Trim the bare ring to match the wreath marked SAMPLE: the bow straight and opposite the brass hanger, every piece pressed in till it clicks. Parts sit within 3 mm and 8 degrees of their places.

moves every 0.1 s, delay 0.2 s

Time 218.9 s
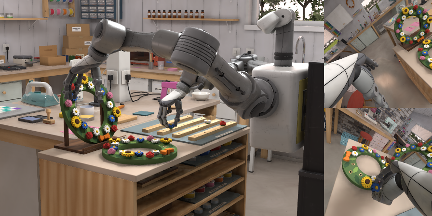C510 R511611763501600500407501462022t515531634i525570636m506568635r489547560e600557832 L440563649500600500583500444104t509510633i525388635m506387635r489387631e521520570

R494507474t501530489i498481493m500488495
R498506486t499523492i498484495m501491497
R501504494t499523492
Rt499524492
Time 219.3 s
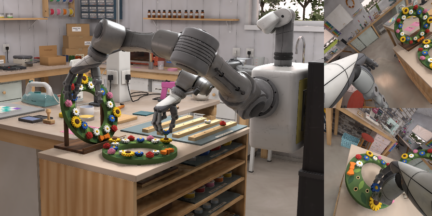C510 R506614746501600500407501462022t515530634i527570636m506568635r489547560e585562826 L440563649500600500583500444104t509510633i525388635m506387635r489387631e521520570

Rt499524492i496485495
Rt499524492
Rt499524492
Rt499524492
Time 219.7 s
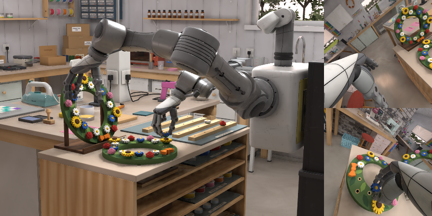C510 R505615745500600500407500462023t515530634i527570636m507569635r489547560e584564825 L440563649500600500583500444104t509510633i525388635m506387635r489387631e521520570

R501499501t499524492
R502499502t499524492
Rt499524492
Rt499524492
R501499500t499524492
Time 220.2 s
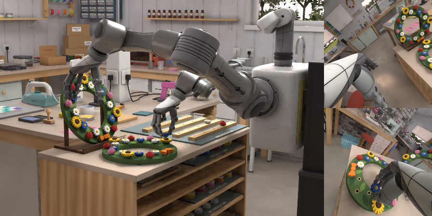C510 R505615745500600500407500462023t515530634i526570636m507569635r489547560e585564825 L440563649500600500583500444104t509510633i525388635m506387635r489387631e521520569

Rt499524492
Rt499524492
Rt499524492
Rt499524492
Rt499524492
Rt499524492
Rt499524492
Rt499524492
Rt499523492
Rt499523493
R502500501t499524493
Rt499524492
R502499500t499524492
Rt499524492
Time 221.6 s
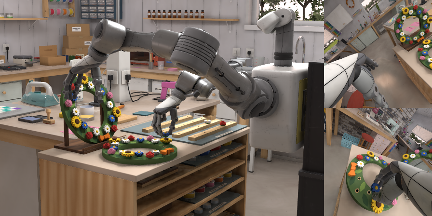C510 R506615745500600500407500462023t515530634i526570636m507568635r489547560e585564825 L440563649500600500583500444104t509510633i525388635m506387635r489387631e521520570

Rt499524492
Rt499524492
Rt499524492
Rt499524492
Rt499524492
Rt499524492
R501503500t499524492
R499510501t499524492
R499515501t499524492
R500515501t499524492e500509499
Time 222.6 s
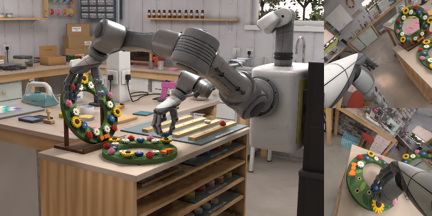C510 R506615745500600500407500462023t515530634i526570636m507568635r489547560e585564825 L440563649500600500583500444104t509510633i525388635m506387635r489387631e521520570

R501513501t499524492
R502511500t499524492
R502510500t499524492
R501511500t499524492
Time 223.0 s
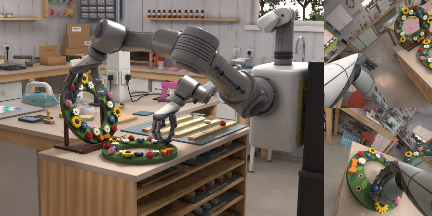C510 R505622746500600500407500462023t515530634i526570636m507568635r489547560e585568825 L440563649500600500583500444104t509510633i525388635m506387635r489387631e521519570

R501512500t499524492
R502511500t500526492i497484495m499491496
R502513501t500530490i497483494m499490496
R502512501t504533487m499487494
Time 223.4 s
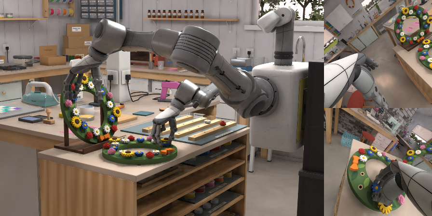C510 R505626746500600500407500462023t515529634i526569635m507568635r489547560e585572824 L440563649500600500583500444104t509510633i525388635m506387635r489387631e521519570

Rt504535486i497482494m500486494
Rt504535486
Rt504535487
R502509501t502520494i498490497m500493497
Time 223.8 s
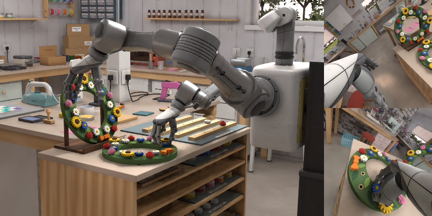C510 R505626745499600500408499462022t515529634i526569635m506567634r489547560e585572824 L440563649500600500583500444104t509510633i525388635m506387635r489387631e521519570

R502504501t500502500i500499500m500499500
R502500501t500499500i500501500m499500500
R502499501m499500500
R502497500t500500499m500501500
R503493500i500501500
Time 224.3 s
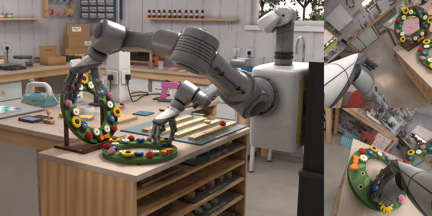C510 R505626746500600500408500462024t515528634i526570635m506568634r489547560e585572824 L440563649500600500583500444104t509510633i525388635m506387635r489387631e521519569

R502488500t499497500i500504500m500504500
R502481500m500504499
R503477503500499500500i499504500m500504500r500499502
R507478509500497500500m501504501r500498505
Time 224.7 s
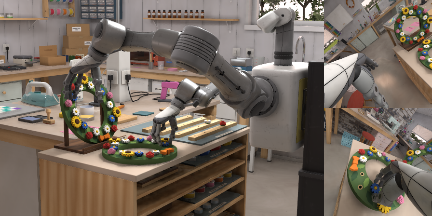C510 R505624746500600500407500462029t515527633i526573635m506570634r489547560e585570825 L440563649500600500583500444104t509510633i525388635m506387635r489387631e521519569

R514482519500495500500i500501500r500497507
R523487530500494500500t500501500r500498507e534477518
R529491539500492500500m500501501r500499505
R532495543500491500500r500500503
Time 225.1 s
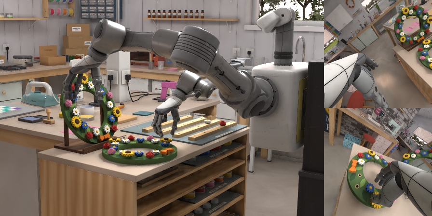C510 R508615750500600500409500458035t514524634i525576635m506575635r489544565e590563828 L440563649500600500583500444104t509510633i525388635m506387635r489387631e521519570

R533498544500491500500r500500502
R533499544500492499500
R533500544500492499500
R533500544500491499500
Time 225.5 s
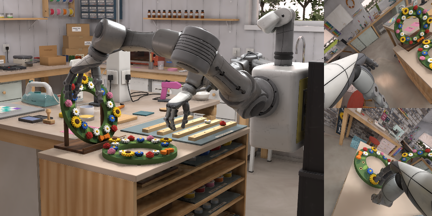C510 R521613767499600500415499447035t514525634i526576635m507576635r489543571e612554835 L440563649500600500583500444104t509510633i525388635m506387635r489387631e521519570

R533500545500491499500
R533500545500491499500
R533500545500491499500
R532500544500491499500e532491496
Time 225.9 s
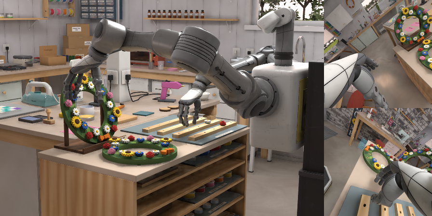C510 R533613784499600500422500438035t514525634i526576635m506576635r489543571e633546837 L440563649500600500583500444104t509510633i525388635m506387635r489387631e521519569

R532499544500492499500e528492495
R533500544500492499500e523495495
R533500544500491499500e520497495
R533500545500491499500e515498496
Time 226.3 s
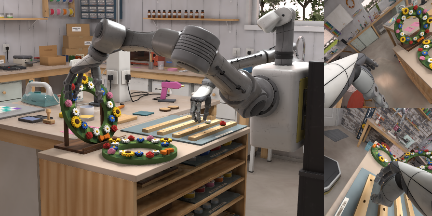C510 R549612805499600500431499427035t514525634i526576635m506576635r489543571e649542834 L440563649500600500583500444104t509510633i525388635m506387635r489387631e521519570

R533500545501491499500e514498496
R532501544501491499500
R531503542500491499500
R529505539500492498500
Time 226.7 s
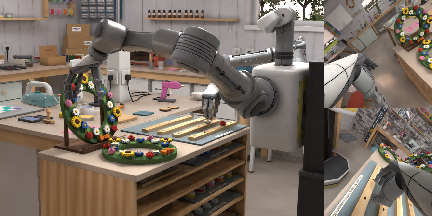C510 R563613824499600500442499419035t514525634i526576635m506576635r489543571e658540832 L440563649500600500583500444104t509510633i525388635m506387635r489387631e521519570

R524506532500494498500
R516506520501496499500
R508505510
R504502503501499499500
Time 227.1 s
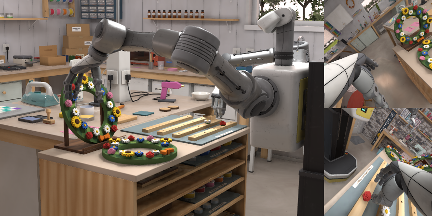C510 R575614840499600499451499413035t514525634i526576635m506576635r489543571e661542831 L440563650500600500583500444104t509510633i525388635m506387635r489387631e521519570

hold
hold
hold
hold
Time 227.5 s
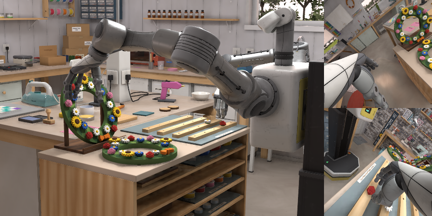C510 R577616843500600500453500412035t514525634i526576635m506576635r489543571e661542831 L440563649500600500583500444104t509510633i525388635m506387635r489387631e521519570

hold
R500500499
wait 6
R500501497
R500504495
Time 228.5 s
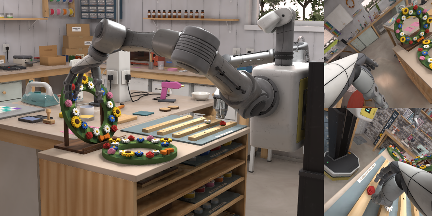C510 R577616843500600500453500412035t514525634i526576635m506576635r489543571e661542831 L440563649500600500583500444104t509510633i525388635m506387635r489387631e521519570

R500509496
R501512498
R501514499
R501515500t500501500i500498500m500498500
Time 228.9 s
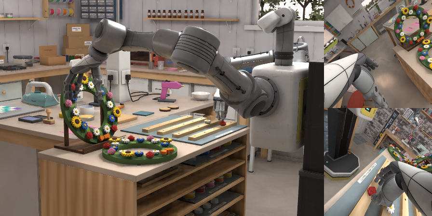C510 R577619842500600500453500412035t514525634i526576635m506576635r489543571e660543832 L440563649500600500583500444104t509510633i525388635m506387635r489387631e521519570

R500512499t501504501i500495500m500495500
R500507499i500495500m500495500
Rt501504500i500495500m500495500
Rt501506500i500495500m500495500
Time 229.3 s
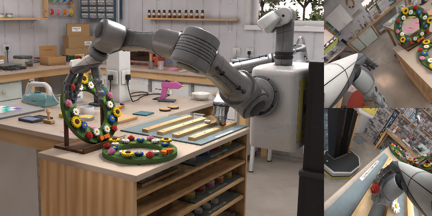C510 R577624842500600500453500412031t515526634i526574636m506574636r489543571e659545832 L440563650500600500583500444104t509510633i525388635m506387635r489387631e521519570

Rt500501500i500499500m500495500
Rt500502499i499498499m500499499
Rt501515496i499492498m500494497r500500499
R501499500t503529490i498486496m500489494r500500497
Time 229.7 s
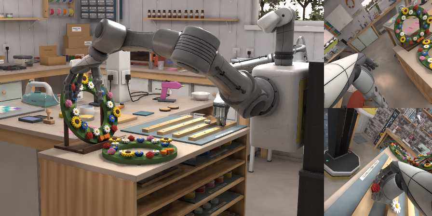C510 R577625842500600500453500412024t515529635i526570636m506568636r489543571e659546832 L440563649500600500583500444104t509510633i525388635m506387635r489387631e521519570

R501494499t504536486i497482494m499484493
R501488499t504534486m499484493r500500497
R501481499t504534486i497481493m499483493r500500497e499491499
R500476498t503534486r500500497
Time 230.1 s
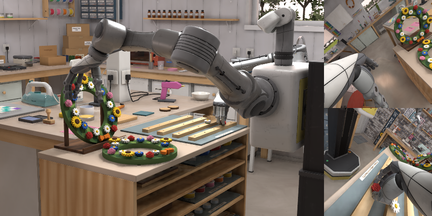C510 R577624842500600500453500412021t515532634i526569636m506568635r489543569e660545832 L440563650500600500583500444104t509510633i525388635m506387635r489387631e521519570

R497476493t503533486r500500497
R492480485t503533486r500501497
R484485472t503533486r500501497
R478489461499500500500t503533486
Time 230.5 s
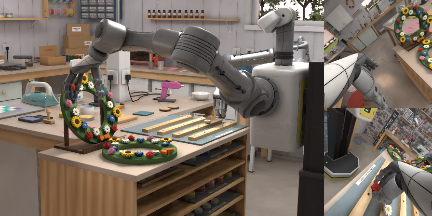C510 R575614840500600501453500412020t516532634i526569636m505568635r489544564e661541831 L440563649500600500583500444104t509510633i525388635m506387635r489387631e521519570

R475493456t503533486r500501498
R474497454t503533486
R473499452t503533486r500501499e478504506
R473499452t503533486r500502499e476503506
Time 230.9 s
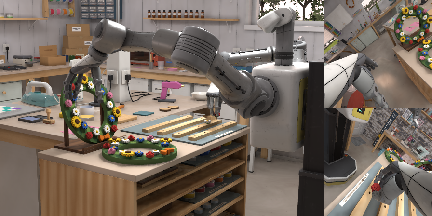C510 R565611823501600500453500412020t516532634i526569636m505568635r489545561e658541832 L440563649500600500583500444104t509510633i525388635m506387635r489387631e521519570

R473500452t503533486e473505506
R473500452t502533486e471506506
R473499453t502533486e466507505
R474499453t502533486e462505503
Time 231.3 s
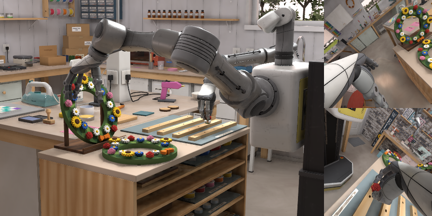C510 R553611803501600500453501412020t516532634i526569636m505568635r489547560e648542835 L440563649500600500583500444104t509510633i525388635m506387635r489387631e521519570

R474499452t502533486
R473499452t502533486
R473499453t502533486
R473500453t502533486e452505495
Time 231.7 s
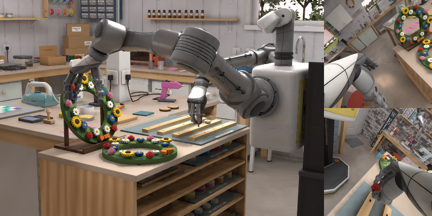C510 R541610782501600500453501412020t516532634i526569636m505568635r489547560e632544836 L440563649500600500583500444104t509510633i525388635m506387635r489387631e521520570

R473500453t502533486e451504492
R473500453t502533486e452505490
R473501453t502533486e450506486
R474501454t501533487e451507483
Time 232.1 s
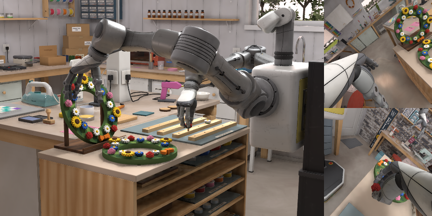C510 R528610762501600500453501412020t516532634i526569636m505568635r489547560e612546835 L440563649500600500583500444104t509510633i525388635m506387635r489387631e521519570

R476505457500499501500t501533487e456509483
R479507463t501533486e462509483
R486508475t501533486e474508487
R493507486t501533487
